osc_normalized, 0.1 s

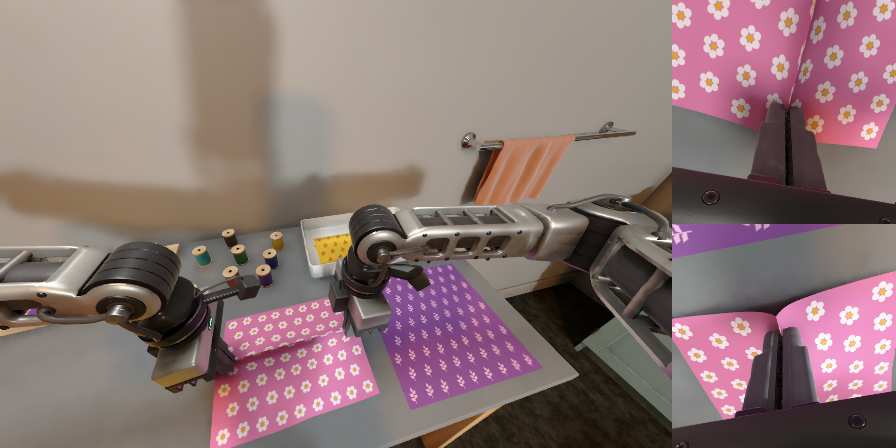R 331 -65 43, -2 12 -99, -99 -14 0, 2. L 301 140 43, 1 -12 -99, -99 -15 0, 2. Base. Camera 126 -12 429, 79 -11 -60, -14 -99 0

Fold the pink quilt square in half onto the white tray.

[0.000, 0.004, 0.074, 0.000, 0.000, 0.000, 1.00, 0.001, -0.002, 0.074, 0.000, 0.000, 0.000, 0.99, 0.000, 0.000, 0.000]
